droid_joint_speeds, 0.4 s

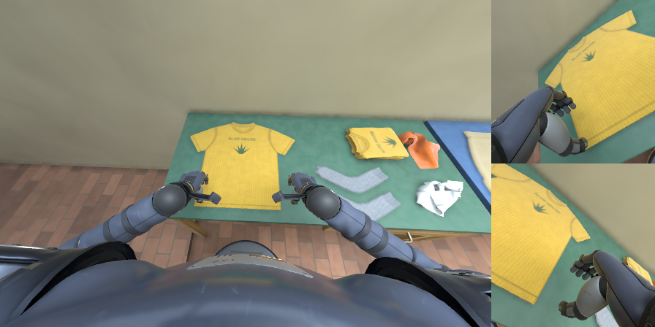R joints 3 41 -44 138 1 -87 57, 360 -158 904, 0 0 -100, 100 0 0, 57, tips 15 11 124, 21 83 125, 4 82 125, -12 82 122, -27 84 109. L joints -1 45 -40 141 1 -85 57, 347 175 906, 0 0 -100, -100 0 0, 57, tips 15 -11 124, 21 -83 125, 4 -82 125, -12 -82 122, -28 -83 109. Torso joints 783. Base. Head 3 58. Camera 119 4 1479, 53 3 -85, 5 -100 0

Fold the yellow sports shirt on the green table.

[0.09, -0.32, -0.22, -0.07, -0.24, -0.21, -0.02, 0.55, 0.000, 0.005, 0.000, 0.000, -0.008, 0.000, 0.000, -0.006, 0.000, 0.000, -0.001, 0.000, 0.000, -0.009, 0.000, -0.11, 0.30, 0.21, -0.04, 0.22, 0.28, 0.04, 0.55, 0.000, -0.005, 0.000, 0.000, 0.008, 0.000, 0.000, 0.006, 0.000, 0.000, 0.001, 0.000, 0.000, 0.012, 0.000, 0.001, 0.000, 0.000, 0.000, 0.00, 0.00]
